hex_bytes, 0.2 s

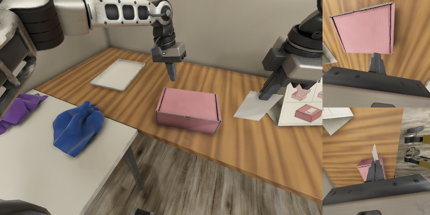R 266 218 266, 4 99 12, -23 13 -96, 0. L 47 282 445, 26 97 -5, -82 25 51, 0. Base. Head 14 45. Camera 430, 0 71 71, 100 0 0

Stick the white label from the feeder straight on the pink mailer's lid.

60076A832A447FB7EEFFF800800800800800800FFF800800800800800
